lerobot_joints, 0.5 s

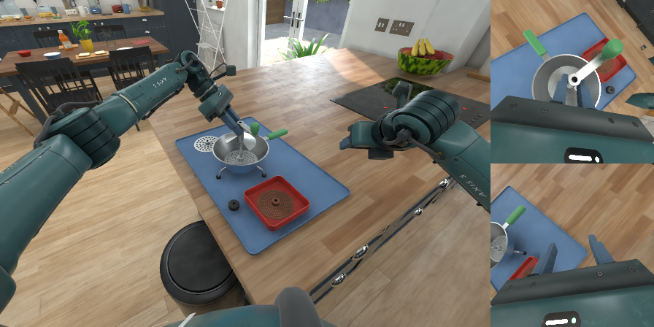R joints 58 37 -48 108 -141 87 44, 579 -171 174, 67 7 -74, 10 -99 0, 61. L joints 81 23 -65 41 -72 88 -77, 625 137 157, -4 -65 -76, -100 6 0, 18. Torso joints 470. Base. Head 11 41. Camera 112 17 486, 74 15 -66, 20 -98 0
{"right_j1.pos": 57.9, "right_j2.pos": 36.7, "right_j3.pos": -47.8, "right_j4.pos": 107.8, "right_j5.pos": -141.4, "right_j6.pos": 87.3, "right_j7.pos": 43.9, "right_grip.pos": 56, "left_j1.pos": 80.6, "left_j2.pos": 22.8, "left_j3.pos": -65.2, "left_j4.pos": 41.0, "left_j5.pos": -71.8, "left_j6.pos": 87.9, "left_j7.pos": -76.8, "left_grip.pos": 17, "t1.pos": 469.9, "forward.pos": 0.0, "left.pos": 0.0, "turn_left.pos": 0.0, "pan.pos": 11.4, "tilt.pos": 41.3}

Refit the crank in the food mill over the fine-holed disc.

{"right_j1.pos": 57.9, "right_j2.pos": 36.7, "right_j3.pos": -47.8, "right_j4.pos": 107.8, "right_j5.pos": -141.4, "right_j6.pos": 87.3, "right_j7.pos": 43.9, "right_grip.pos": 56, "left_j1.pos": 77.0, "left_j2.pos": 22.3, "left_j3.pos": -65.6, "left_j4.pos": 39.8, "left_j5.pos": -72.2, "left_j6.pos": 85.1, "left_j7.pos": -80.0, "left_grip.pos": 7, "t1.pos": 470.0, "forward.pos": 0.0, "left.pos": -0.2, "turn_left.pos": 0.0, "pan.pos": 11.4, "tilt.pos": 41.2}
